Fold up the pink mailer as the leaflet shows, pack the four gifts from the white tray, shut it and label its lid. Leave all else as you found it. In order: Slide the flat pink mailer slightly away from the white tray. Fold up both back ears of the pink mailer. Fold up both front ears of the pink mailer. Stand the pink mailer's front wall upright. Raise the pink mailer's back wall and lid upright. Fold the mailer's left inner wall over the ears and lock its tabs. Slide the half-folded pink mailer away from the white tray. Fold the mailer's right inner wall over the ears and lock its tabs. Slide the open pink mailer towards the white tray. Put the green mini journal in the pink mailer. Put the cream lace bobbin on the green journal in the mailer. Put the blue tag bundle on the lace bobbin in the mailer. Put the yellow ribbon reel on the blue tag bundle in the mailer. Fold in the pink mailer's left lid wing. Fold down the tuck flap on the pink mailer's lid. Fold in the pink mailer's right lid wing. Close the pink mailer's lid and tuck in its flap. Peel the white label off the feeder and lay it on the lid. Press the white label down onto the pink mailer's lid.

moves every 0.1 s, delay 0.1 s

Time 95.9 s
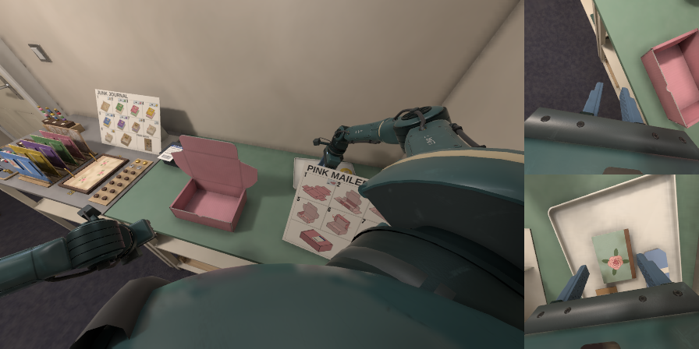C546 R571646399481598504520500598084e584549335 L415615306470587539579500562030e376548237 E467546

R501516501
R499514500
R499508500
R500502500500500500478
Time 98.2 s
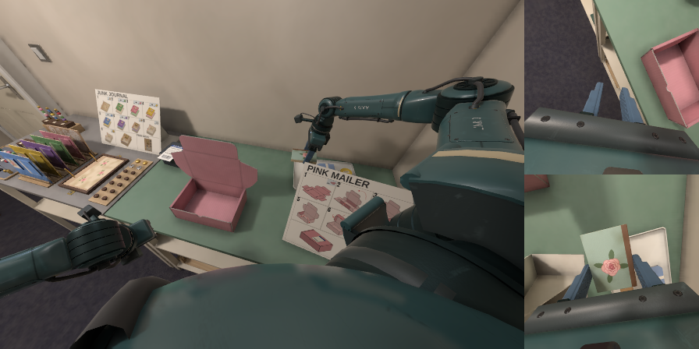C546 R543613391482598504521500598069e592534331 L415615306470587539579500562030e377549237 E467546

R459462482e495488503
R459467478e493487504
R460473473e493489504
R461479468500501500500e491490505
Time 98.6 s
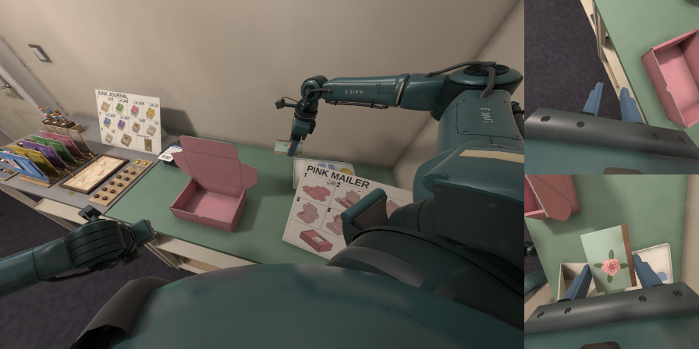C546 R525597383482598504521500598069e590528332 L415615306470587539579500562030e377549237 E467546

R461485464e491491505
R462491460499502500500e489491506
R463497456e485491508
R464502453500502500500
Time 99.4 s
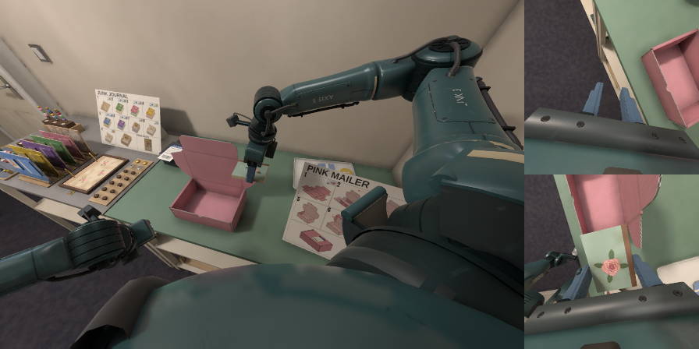C546 R491595349482598505526500597069e575521340 L415615306470587539579500562030e377549237 E467546

R463524488500501500500e456501513
R464528496e457508511
R464533505e459515509
R464537513500501501500e457519506
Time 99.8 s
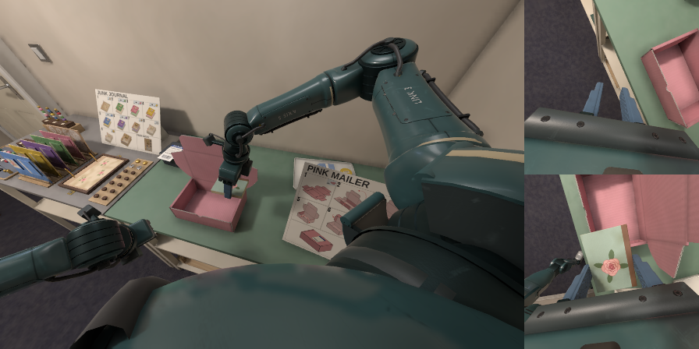C546 R475606345483598505527500596069e556522346 L415615306470587539579500562030e377549237 E467546

R464539518
R464541521
R464541522
R466538521
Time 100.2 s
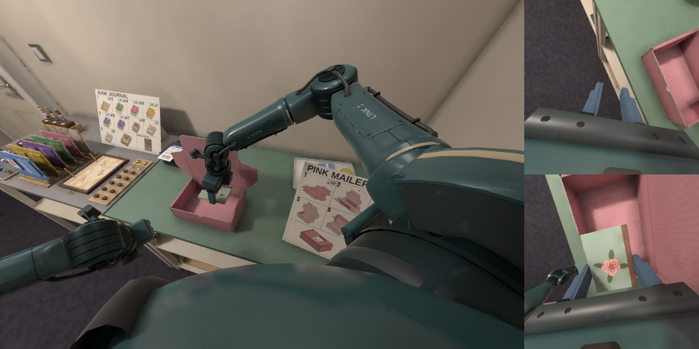C546 R459624352482598505527500596069e537533347 L415615306470587539579500562030e377548237 E467546

R480523514
R494507506
hold
hold
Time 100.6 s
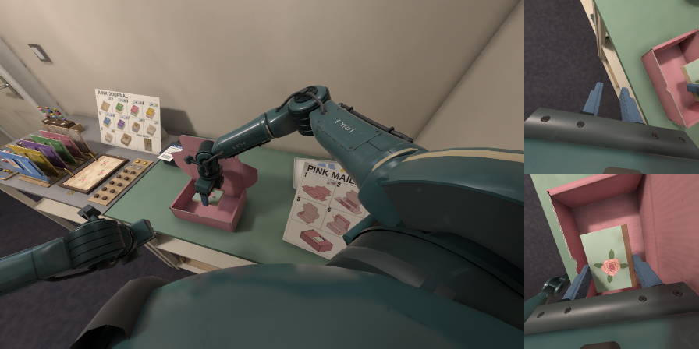C546 R451632357482598505527500596069e526542345 L415615306470587539579500562030e376548237 E467546

hold
R500500500
R499510500
R497528501
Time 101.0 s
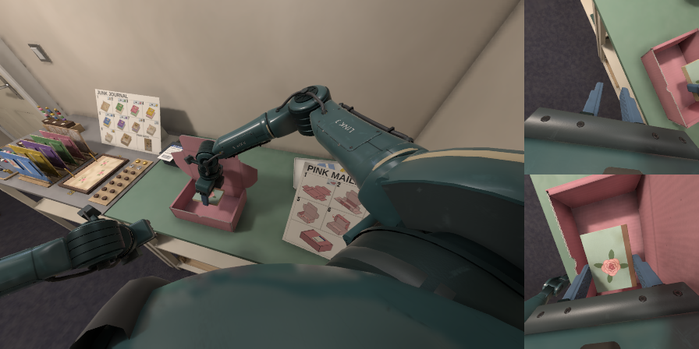C546 R451633357482598505527500596069e526542346 L415615306470587539579500562030e376549237 E467546

R496539501
R496539501
R497532501
R497523501
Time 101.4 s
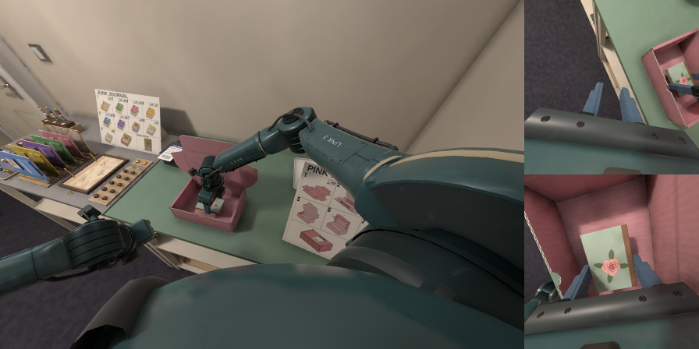C546 R450649357482598505527500596069e521552343 L415615306470587539579500562030e377548237 E467546

R498514501
R499506500500499500500
R500501500500499500512
R500499500
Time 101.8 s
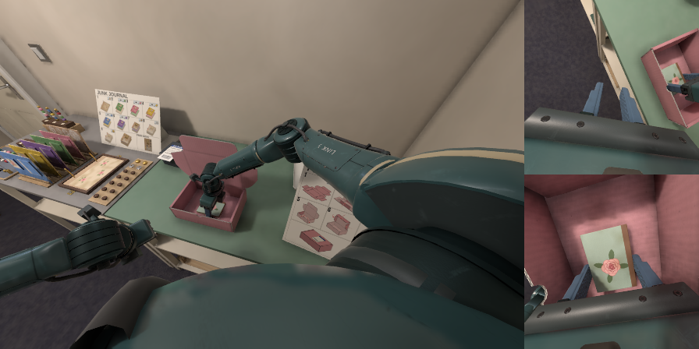C546 R449654358482598505526500596069e519557340 L415615306470587539579500562030e376548237 E467546

hold
hold
hold
hold
R504476499
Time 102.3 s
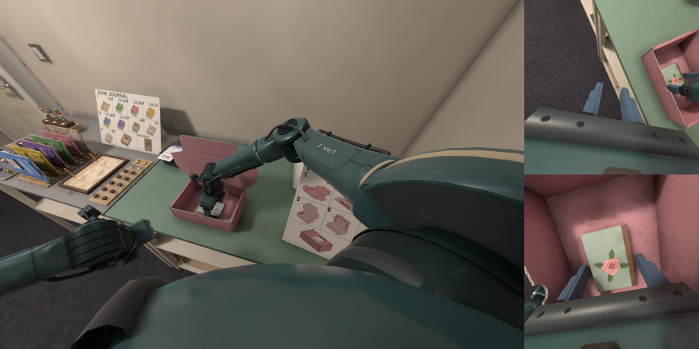C546 R449654358482598505526500596081e519557340 L415615306470587539579500562030e376548237 E467546

R510453497500500500489e520462515
R520449492
R530457487
R541465482
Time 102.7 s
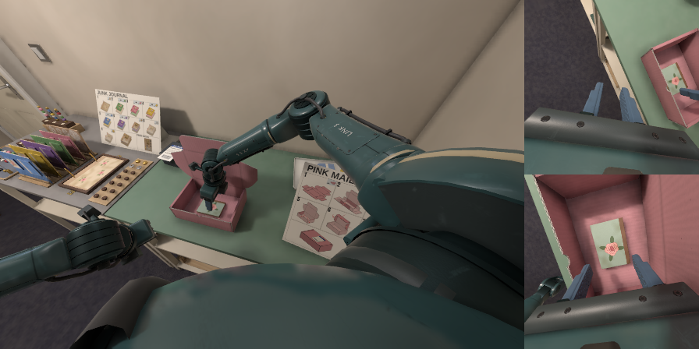C546 R456636355482598506526500596070e527544345 L415615306470587539579500562030e377548237 E467546

R548470478
R552473478
R551474480e552479496
R548476487e551485492
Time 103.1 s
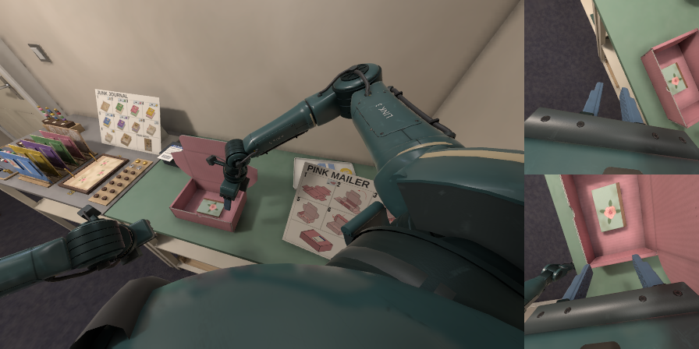C546 R476623346481598505526500596070e548532348 L415615306470587539579500562030e376548237 E467546

R543477495e554498488
R539478506500498499500e549500486
R535480517
R529481528500498500500
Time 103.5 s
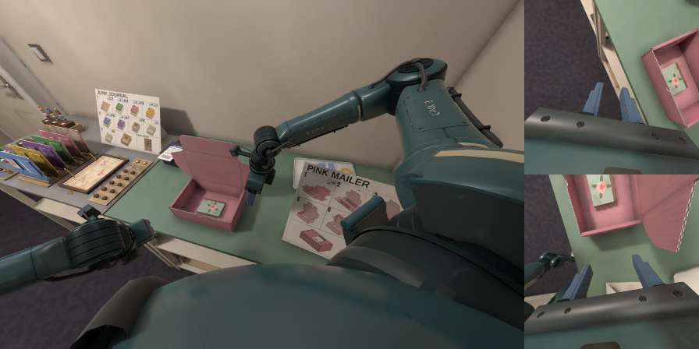C546 R494613345481598505525500597070e571530342 L415615306470587539579500562030e376549237 E467546

R525483538500498500500
R521484547499498499500
R518486553500497499500
R518489552500497500500
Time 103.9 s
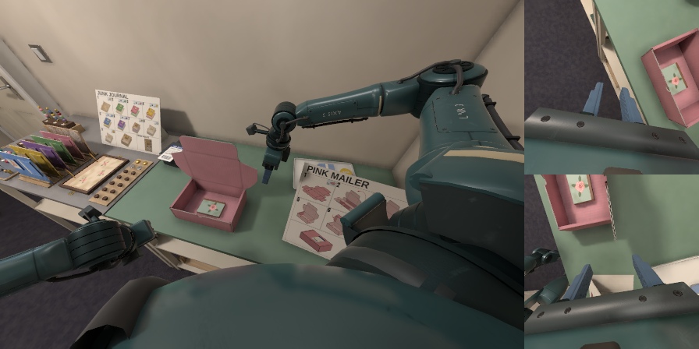C546 R506605366482598504521500598070e583529337 L415615306470587539579500562030e376549237 E467546

R522494547500497500500
R526499540e503500498
R530503533501498500500e505501497
R534508526e509505495
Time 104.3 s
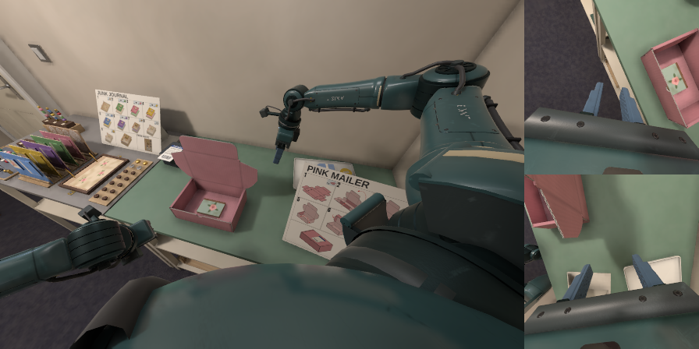C546 R516603383481598503518501598070e583529337 L415615306470587539579500562030e377549237 E467546

R539513518e512506493
R544518511
R547522505500499500500
R550526500
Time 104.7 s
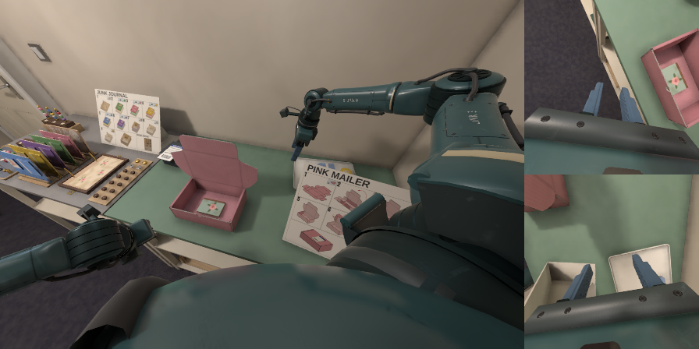C546 R535609389481598503517500599070e588531333 L415614306470587539579500562030e376548237 E467546

R551527498
R551527498
R551528497
R551528497
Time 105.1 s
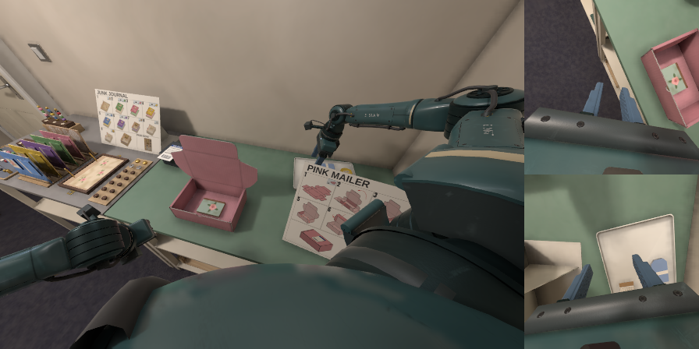C546 R557621388481598503516501599070e597536327 L415614306470587539579500562030e376548237 E467546

R551528497
R551528497
R551528497
R551528497
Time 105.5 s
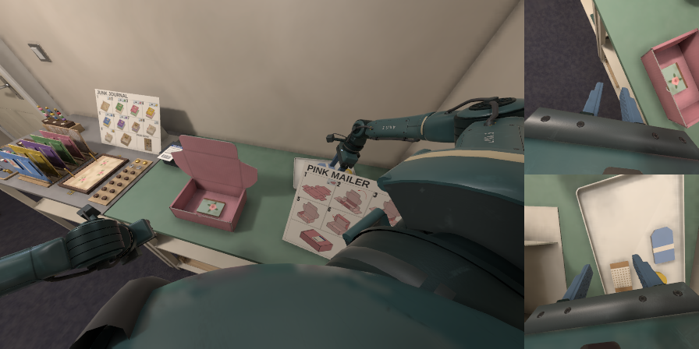C546 R580634386481598502517501599070e600539323 L415614306470587539579500562030e376548237 E467546

R548526498501500500500
R529515499
R509505500
hold
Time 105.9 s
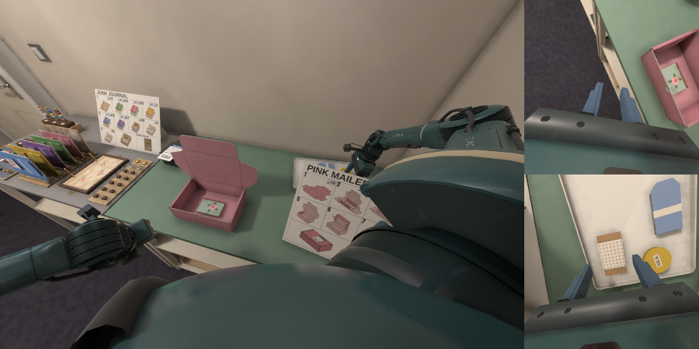C546 R597642385481598503517500599070e599543324 L415614306470587539579500562030e376548237 E467546

hold
R499513500500502500497
R499526500500503500500
R498527501500502500500
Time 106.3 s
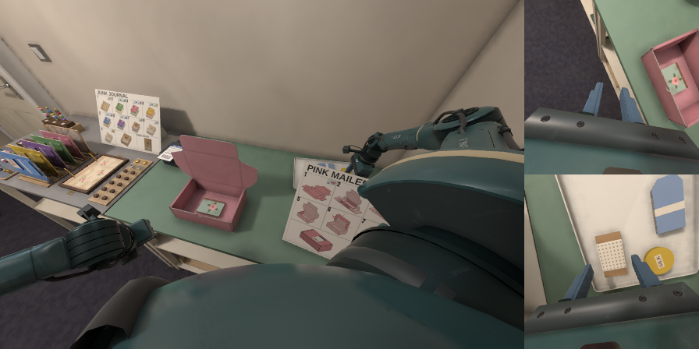C546 R597646385481598504518500598067e597544326 L415614306470587539579500562030e376548238 E467546

R498521501
R499511500
R500503500500500500500
R500500500
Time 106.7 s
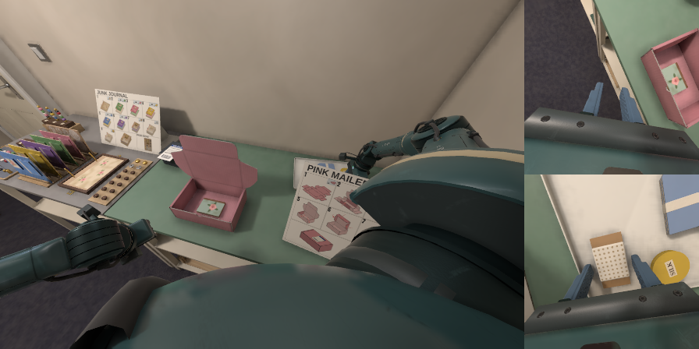C546 R596653385481598504519500598067e593550329 L415614306470587539579500562030e376548237 E467546

hold
R500500500500500500477
hold
hold
hold
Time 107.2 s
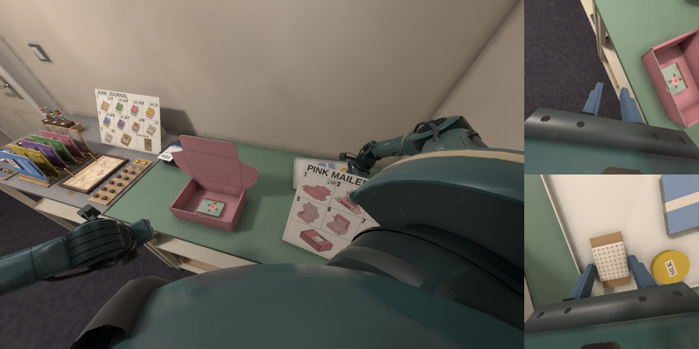C546 R596653385481598504519500598052e592550329 L415614306470587539579500562030e376548237 E467546

hold
hold
hold
R500500500500500500490
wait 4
R498481501
R493464502
R481460505
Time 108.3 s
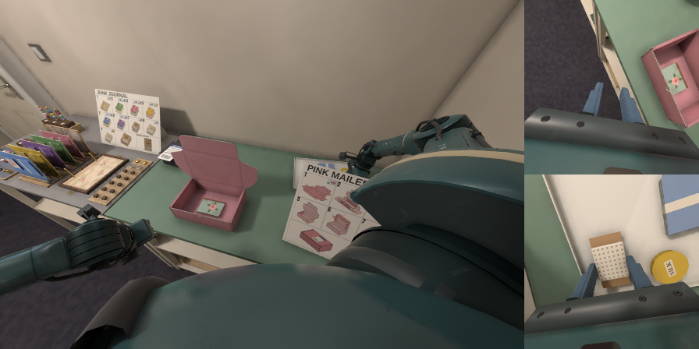C546 R596650386481598504519500598051e594548327 L415614306470587539579500562030e376548237 E467546

R468462509
R458464513
R453465514
R451466513
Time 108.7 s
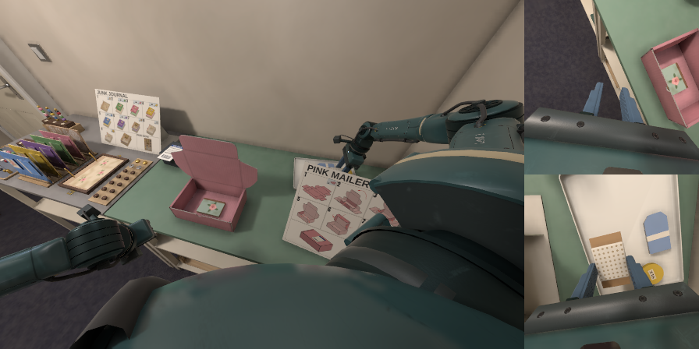C546 R583633390481598504520500598051e599540324 L415614306470587539579500562030e376548237 E467546

R451467511500501500500
R452468505500502500500
R452469499500502500500
R453471493499503500500
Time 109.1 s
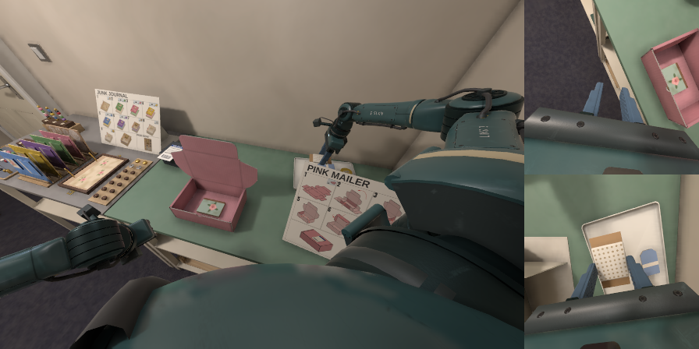C546 R561619394481598504521500598051e596537327 L415614306470587539579500562030e376548237 E467546

R454473487499504500500
R454474481500505500500
R455476475500506500500
R456477469499506501500
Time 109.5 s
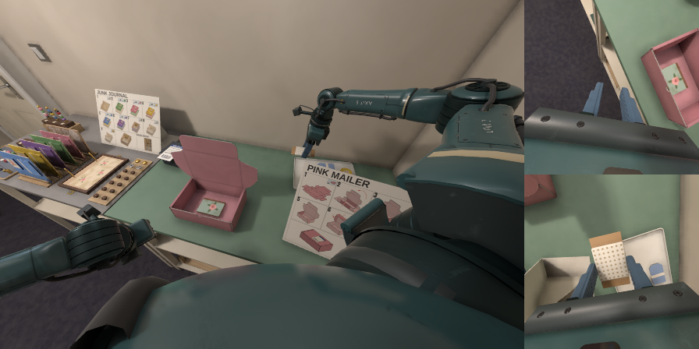C546 R540606389482598505527500596051e594534329 L415614306470587539579500562030e376548237 E467546

R457478465499507501500e497491502
R457479462500508500500e493489505
R457480461500508500500
R457480461499508500500
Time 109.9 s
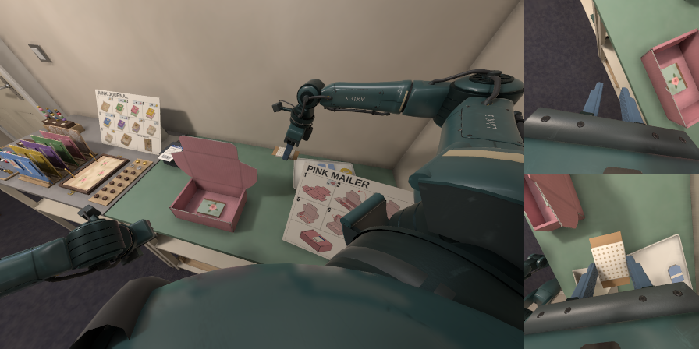C546 R520597375482598508537499593051e592531331 L415615306470587539579500562030e376549237 E467546

R457480463499507500500
R458483464499507500500
R458487467499507500500e467485516
R460493472500506500500e465485515
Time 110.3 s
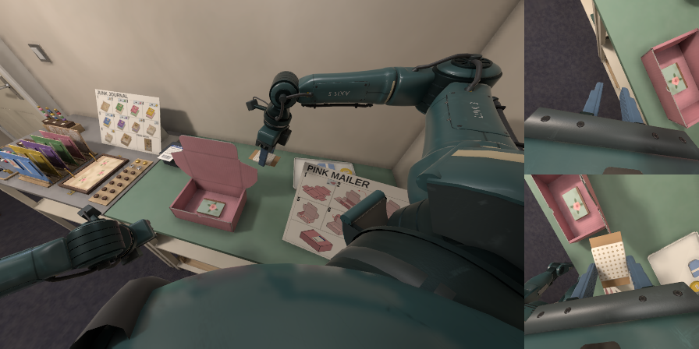C546 R501588358484598509547500588051e582526337 L415615306470587539579500562030e376549237 E467546

R462500477500506501500e463489513
R463508483499505501500
R464515488499504501500
R466523494500503500500
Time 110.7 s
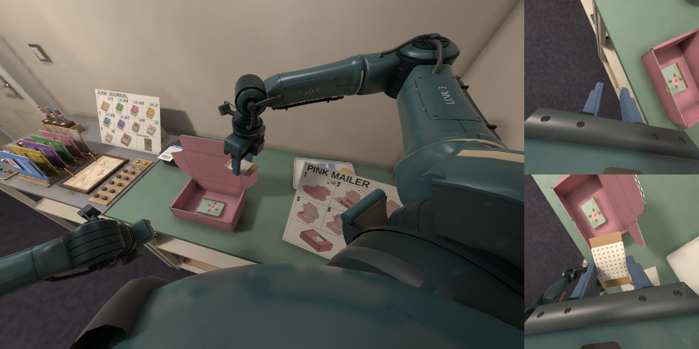C546 R483588348484598510555500584051e566521343 L415615306470587539579500562030e376548238 E467546

R468530499
R470537504500501501500
R471543508500501501500
R472547511
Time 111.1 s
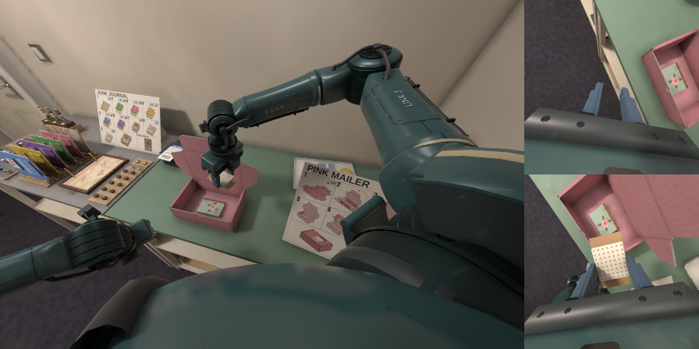C546 R469601347485598510557500582051e549526347 L415615306470587539579500562030e377548237 E467546

R472548512e466525500
R473549513e467526497
R475549512e467528494
R480547510e474530492
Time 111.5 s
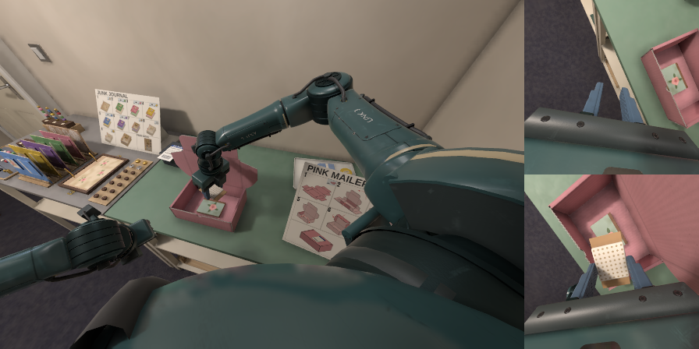C546 R456621352485598510558500582051e533537347 L415614306470587539579500562030e376548237 E467546

R486544508e479529491
R493541506
R496534504
R498526503
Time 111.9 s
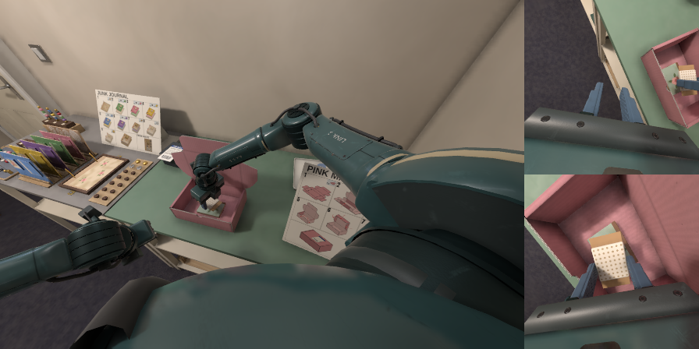C546 R450642355485598511557500582051e523551343 L415615306470587539579500562030e377549237 E467546

R499519502
R500510501
R500503500500500500512
hold
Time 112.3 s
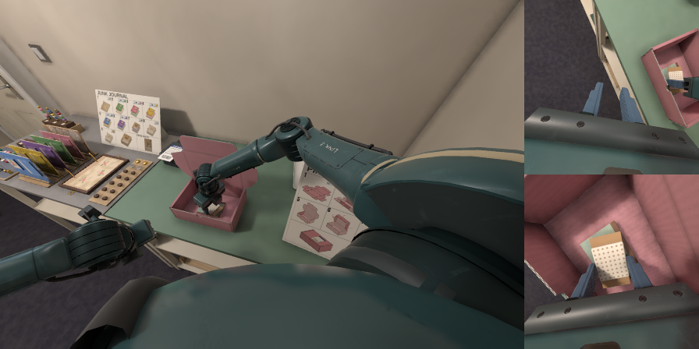C546 R449651356485598511557500582051e520557341 L415615306470587539579500562030e377549237 E467546

hold
hold
hold
hold
R505475498
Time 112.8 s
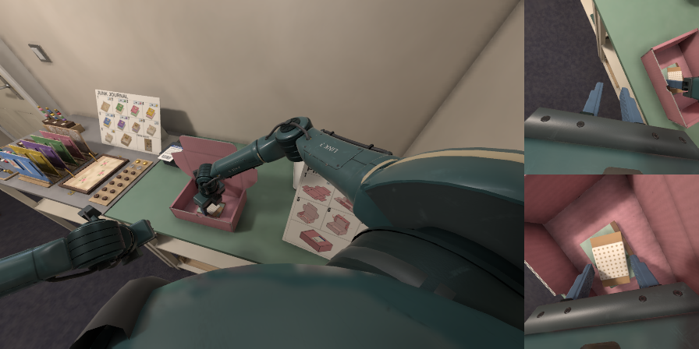C546 R449651356485598511557500582063e520557341 L415615306470587539579500562030e377549237 E467546

R510451495500500500539
R517443493
R524445490e531463511
R528446488e536461509
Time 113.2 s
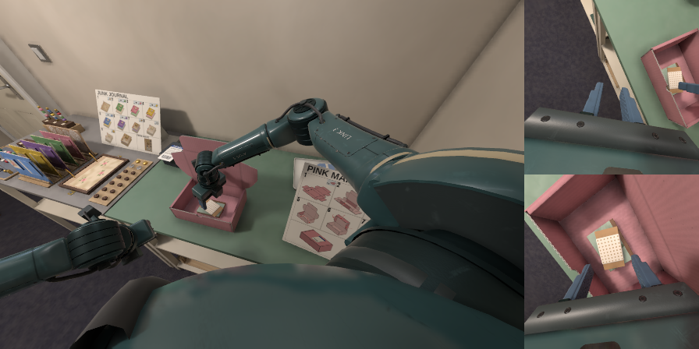C546 R453634354484598511557500582072e528546345 L415615306470587539579500562030e376549237 E467546

R532447487
R534449487
R534450489500501500500
R535457494501503500500
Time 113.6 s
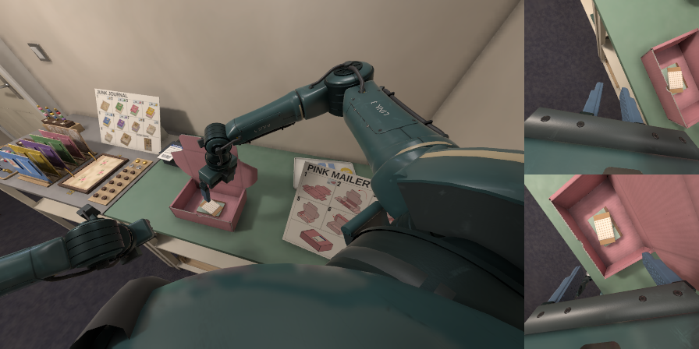C546 R468607348484598511558500582102e550527347 L415614306470587539579500562030e376548237 E467546

R536463500502505500500
R537471507502508500500
R538478514503511501500e540491488
R539486521504513502500
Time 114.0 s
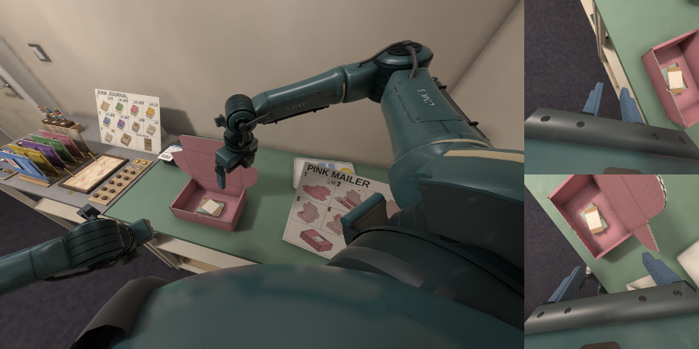C546 R482593348484598515564499577102e563523344 L415614306470587539579500562030e376548237 E467546

R540493527505515502500
R541502535506518502500
R542508541507520503500
R543512544508522503500
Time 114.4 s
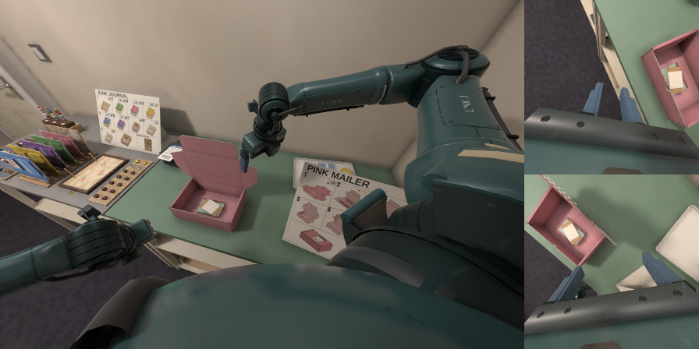C546 R499590360485595526580496560102e581525337 L415615306470587539579500562030e376548237 E467546

R543514545508522503500e523511486
R543515545508522504500e518507487
R544516545508522504500
R544517542508520503500
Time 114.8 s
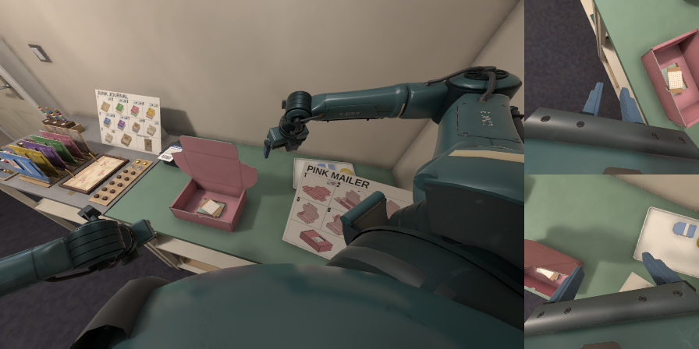C546 R519597380492591541595495529102e592530331 L415615306470587539579500562030e376549237 E467546

R544519538507518502500
R543523534505515502500
R543525532505513502500
R543528528504510502500
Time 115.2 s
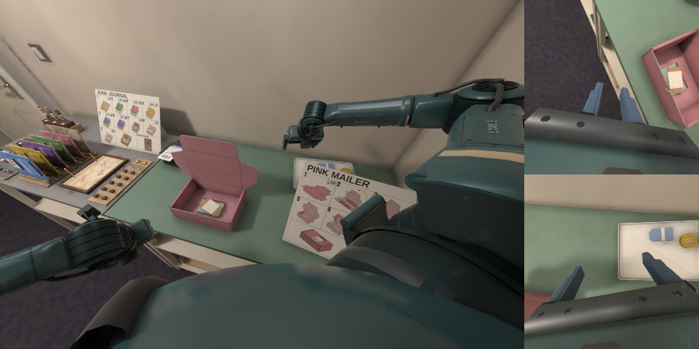C546 R539605397501586551600498501102e596534327 L415614306470587539579500562030e376548237 E467546

R542531524503508502500
R541533520502506501500e499504501
R541535516502503500500e498505501
R540538514501501500500e495509504
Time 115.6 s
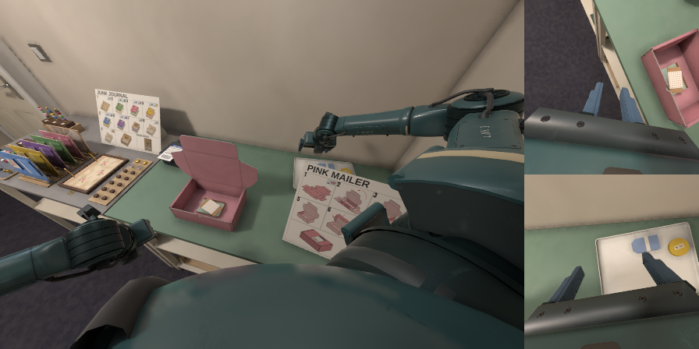C546 R559619407507584555599500488102e597537327 L415615306470587539579500562030e376548237 E467546

R540540512
R541540511
R538537511e488518508
R523522507
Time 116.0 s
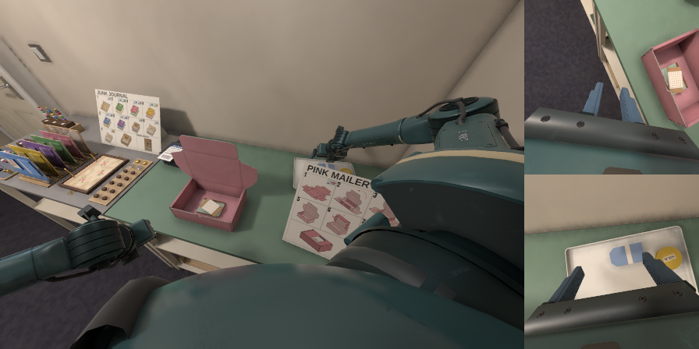C546 R577636413507583555599500487102e594542329 L415615306470587539579500562030e376548237 E467546

R507506502
hold
hold
R500510503500501500500
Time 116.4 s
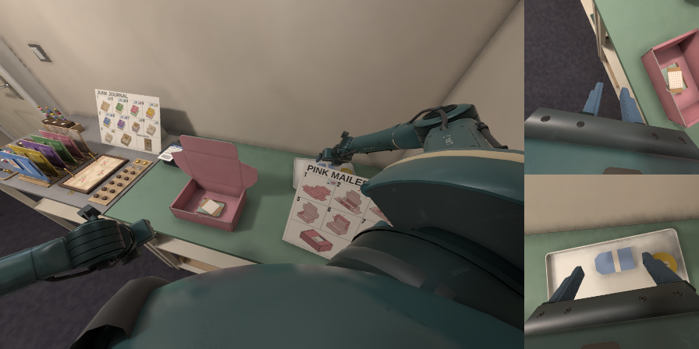C546 R583641414507583555599500488102e592545331 L415615306470587539579500562030e377548237 E467546

R500519505
R500521506
R501517505
R501515504e490516503
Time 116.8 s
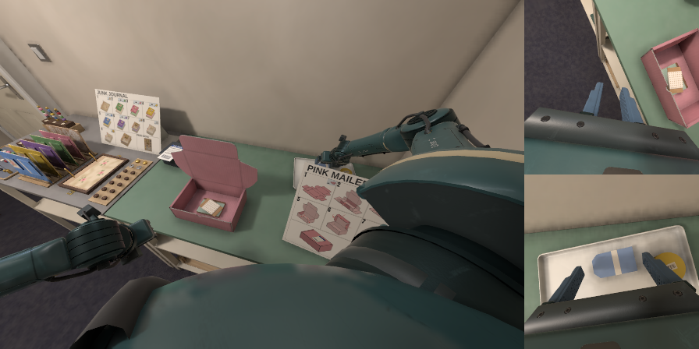C546 R584648416507583555599500487102e587549333 L415615306470587539579500562030e376548237 E467546

R501513504e491515502
R501508502
hold
hold
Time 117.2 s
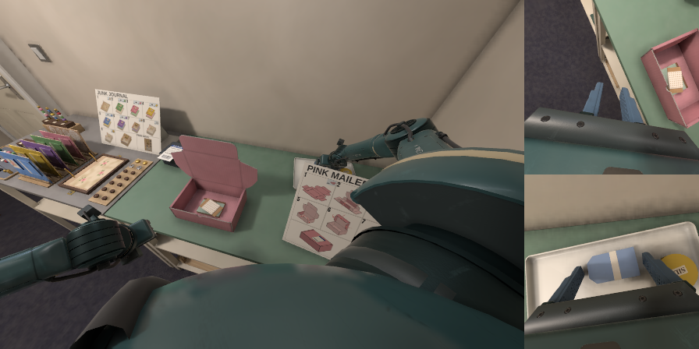C546 R584653418508583555599500487102e583555334 L415615306470587539579500562030e377549237 E467546

R499501500500500500474
hold
hold
R499501500500500501500
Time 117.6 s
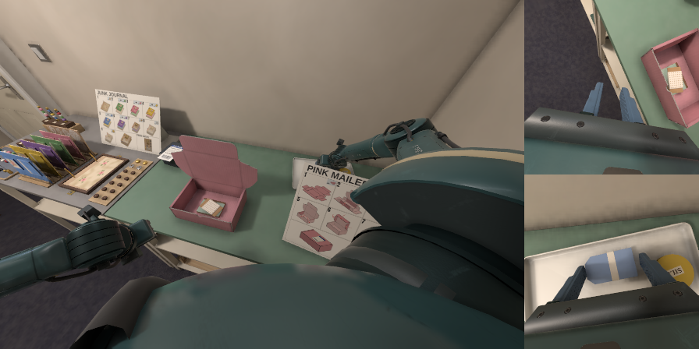C546 R584653418508583556599499487087e583555335 L415615306470587539579500562030e377549237 E467546

hold
hold
hold
R499501500500500501490
hold
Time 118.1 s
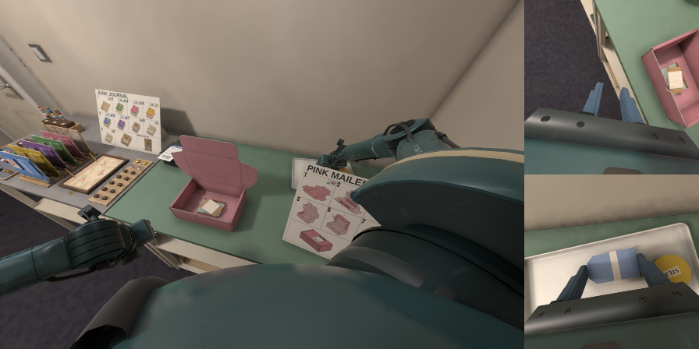C546 R584653418508583556599499487083e583555335 L415615306470587539579500562030e377549238 E467546

hold
hold
hold
R496483494
R492465489
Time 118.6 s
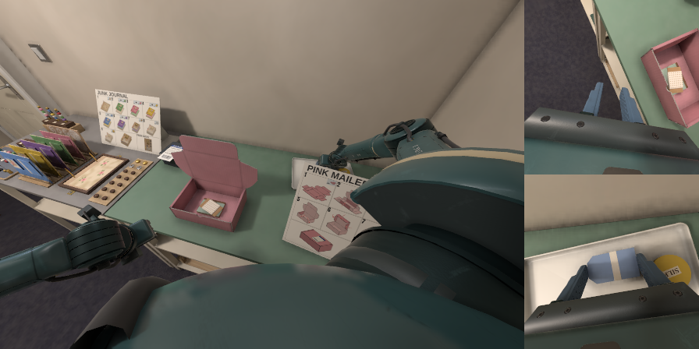C546 R584652418508583555599500487083e583555334 L415615306470587539579500562030e376548237 E467546

R484455487500500500500
R473453487
R465452488
R461452488
